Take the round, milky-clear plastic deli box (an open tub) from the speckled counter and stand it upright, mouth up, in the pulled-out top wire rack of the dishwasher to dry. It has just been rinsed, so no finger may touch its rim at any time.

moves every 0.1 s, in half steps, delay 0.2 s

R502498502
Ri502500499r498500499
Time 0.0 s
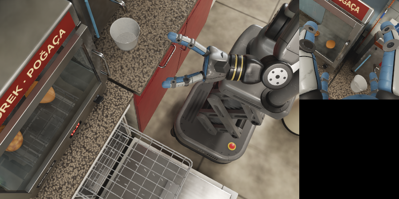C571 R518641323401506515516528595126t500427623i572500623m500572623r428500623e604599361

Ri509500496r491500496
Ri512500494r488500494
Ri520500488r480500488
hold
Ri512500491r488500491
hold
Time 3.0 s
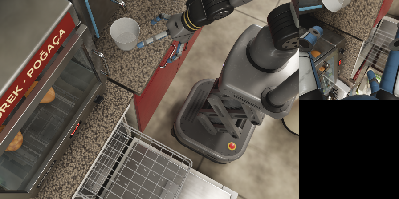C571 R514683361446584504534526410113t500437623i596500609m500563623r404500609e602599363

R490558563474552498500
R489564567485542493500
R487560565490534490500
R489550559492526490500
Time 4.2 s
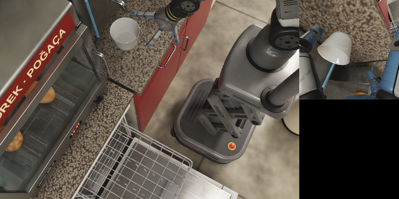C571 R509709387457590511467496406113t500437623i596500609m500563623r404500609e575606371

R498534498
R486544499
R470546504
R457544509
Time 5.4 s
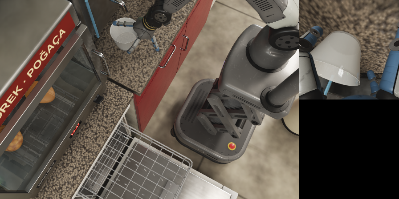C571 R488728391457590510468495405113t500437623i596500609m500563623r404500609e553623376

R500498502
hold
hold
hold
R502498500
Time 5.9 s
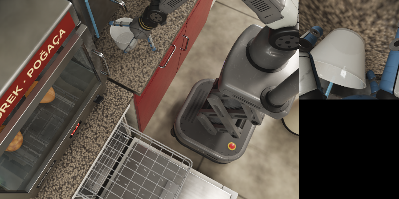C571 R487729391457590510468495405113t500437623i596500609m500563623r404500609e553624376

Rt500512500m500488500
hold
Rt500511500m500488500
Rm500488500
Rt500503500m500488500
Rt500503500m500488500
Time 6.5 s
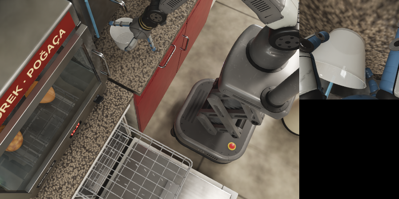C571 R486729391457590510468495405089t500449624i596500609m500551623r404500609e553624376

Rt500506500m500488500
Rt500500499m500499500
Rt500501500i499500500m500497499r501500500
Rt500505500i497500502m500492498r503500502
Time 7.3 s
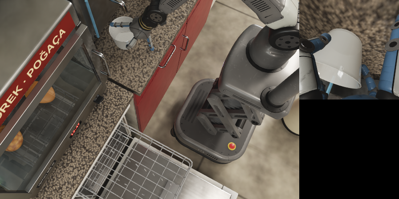C571 R486729391457590510468495405073t500452623i590500614m500538623r410500614e553624376

hold
Ri499500500r501500501
hold
R506494501
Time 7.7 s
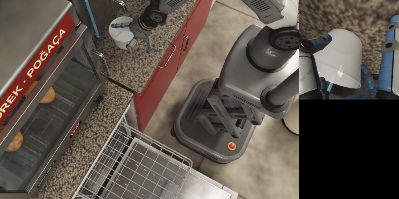C571 R486729391457590510468495405072t500453623i584500618m500538623r416500618e553624376

hold
hold
hold
R509488498
R515478495
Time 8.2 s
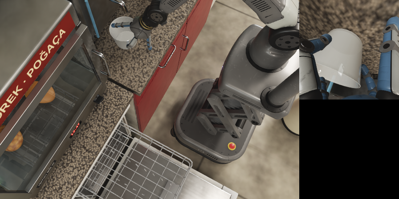C571 R487728391457590510468495405071t500453623i581500620m500538623r415500618e553624376

R525470489502498502500
R535466483501496506500
R540462478502496509500
R543462475502496509500
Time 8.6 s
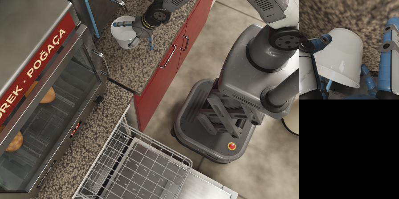C571 R490725390456589510469495405071t500453623i581500620m500538623r415500618e556620375

R540468476501496506500
R533476481500496502500
R519486488
hold
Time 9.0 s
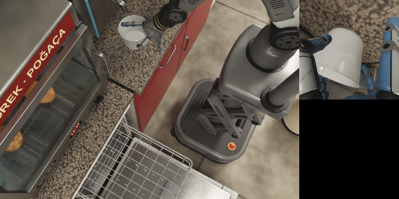C571 R499717384450586510472495404071t500453623i581500620m500538623r415500618e566611371

hold
R502498500500500502500
hold
hold
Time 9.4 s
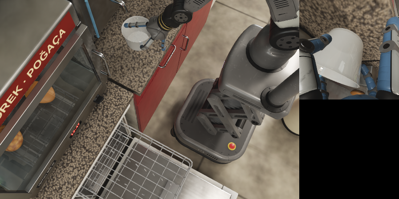C571 R500716383451586509473495404071t500453623i581500620m500538623r415500618e567611371

R513490487500496500500
R525486471500492500500
R533486452500486500500
R537490435500482500500
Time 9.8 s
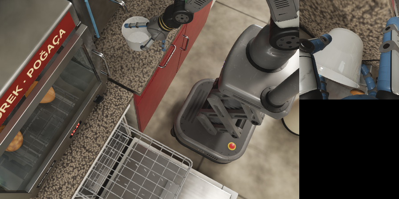C571 R502715381450586508475495403071t500453623i581500620m500538623r415500618e569609369

R537496420500478502500
R537500408500472502500
R537504402500470500500
R537510402500468500500
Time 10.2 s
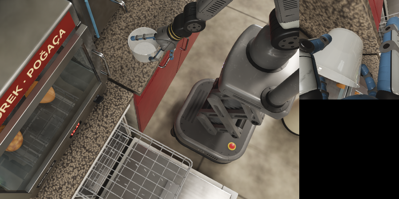C571 R509714366448586501489495401071t500453623i581500620m500538623r415500618e574606363

R535516401498468502500
R532522405498468500500
R531530407498468500500
R529538410498468500500
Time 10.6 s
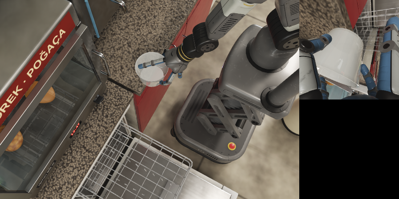C571 R516717344449585489513495401071t500453623i581500620m500538623r415500618e573607355

R526548414500470500500
R523556415500472500500
R522564419498474500500
R519568426498478500500
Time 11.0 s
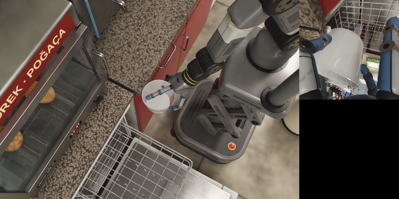C571 R522727324453586478535496407071t500453623i581500620m500538623r415500618e566614343

R515572432498480500500
R513576435498480502500
R512580437498478502500
R511584441500476500500
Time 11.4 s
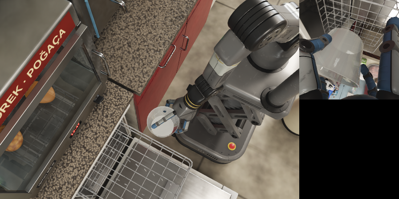C571 R525742307458586470550495414071t500453623i581500620m500538623r415500618e559629330

R508584446500470500500
R507582452498466500500
R505582458498464500500
R504584464500464500500
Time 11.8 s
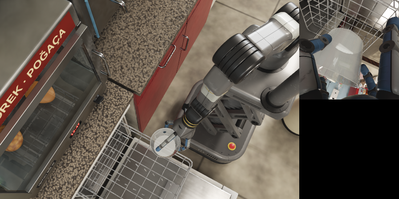C571 R527759295463586464564495424071t500453623i581500620m500538623r415500618e555642322

R504582474500468500500
R504576482498476500500
R502566490498482500500
R500550498500488500500
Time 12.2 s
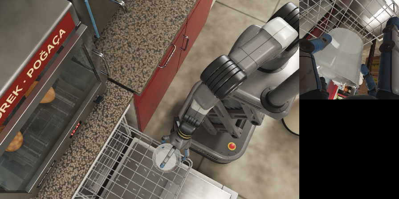C571 R528777287474586456582495443071t500453623i581500620m500538623r415500618e552661320

R502526500
R502506500
hold
hold
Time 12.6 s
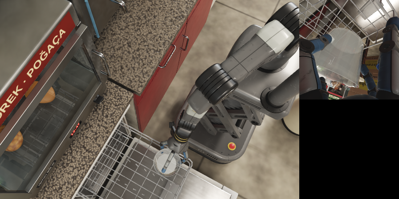C571 R528789285479586453587494451071t500453623i581500620m500538623r415500618e551673321

hold
hold
R500496502
hold
R500498500
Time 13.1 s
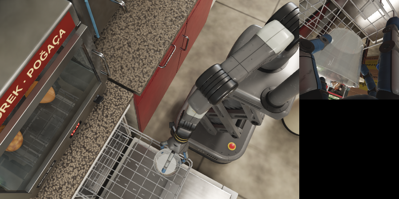C571 R528789285479586453587495451071t500453623i581500620m500538623r415500618e551673321

hold
hold
hold
R502508500e500512500
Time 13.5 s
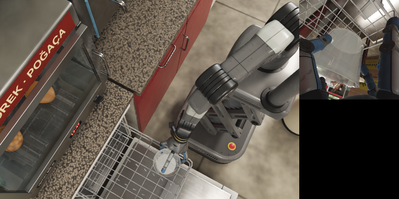C571 R528789285479586453587495451071t500453623i581500620m500538623r415500618e551673321

R502524500e500528500
R502538502e500540500
R502538502e500542498
R502530500e500532500
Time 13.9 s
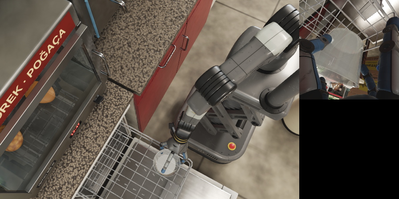C571 R528793285479586453587495451071t500453623i581500620m500538623r415500618e551677321

R502512500e500516500
hold
hold
hold
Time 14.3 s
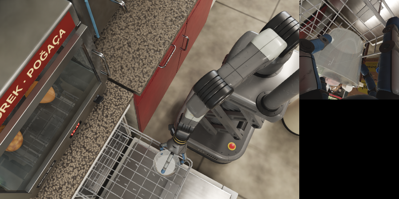C571 R528799285479586453587495451071t500453623i581500620m500538623r415500618e551683321

hold
R495514505498498502500
R491532510498496502500
R493544511498496502500
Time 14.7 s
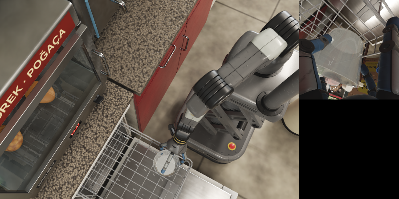C571 R527799285479586453587495451071t500453623i581500620m500538623r415500618e551683321

R496552507498496502500
R499556504
R502558502
R502554502
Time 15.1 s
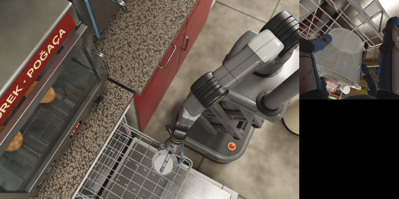C571 R526810287480585451589494454071t500453623i581500620m500538623r415500618e551694324

R503542503
R502520502
R502504500
hold
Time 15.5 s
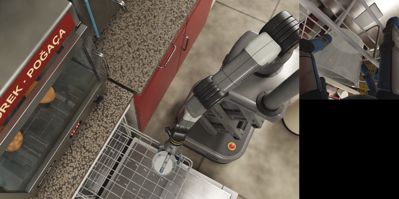C571 R526821287480585451589495454071t500453623i581500620m500538623r415500618e554707327

R502498500
hold
hold
Re498502500
R500506500e498510500
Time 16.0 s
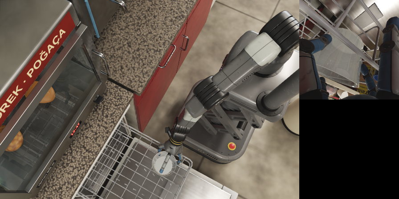C571 R526821287480585451589495454071t500453623i581500620m500538623r415500618e555708328

R500520500e498522500
R502526500e498528500
R502518500e498520500
hold
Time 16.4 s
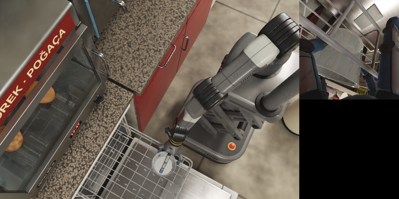C571 R526825287480585451589495454071t500453623i581500620m500538623r415500618e555711327

hold
hold
hold
hold
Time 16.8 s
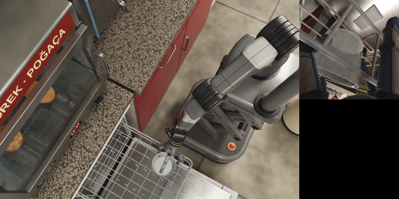C571 R526826287480585451589495454070t500454623i581500620m500537623r415500618e555713327

Rt500505500i502500499m500494500
Rt500501500i501500500m500499500
Rt500498500m500502500
Rt500496500m500504500
Rt500492500i503500498m500511500r498500499
Rt500481500i509500494m500523500r494500496
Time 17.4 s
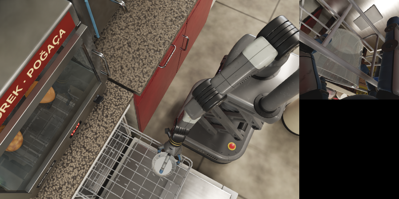C571 R526827287480585451589495454074t500452623i581500620m500540623r415500618e555713327

Rt500485500i511500492m500523500r492500494
Rt500491500i510500492r494500495
Ri507500494
Ri506500495r495500496
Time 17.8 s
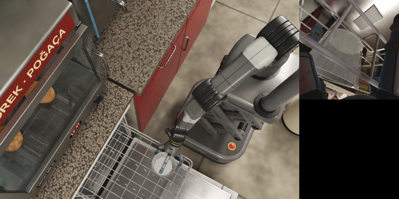C571 R526827287480585451589495454111t500435623i589500614m500560624r410500614e555713327

Rr495500496
Ri505500495
R501492504i503500497
R506478512
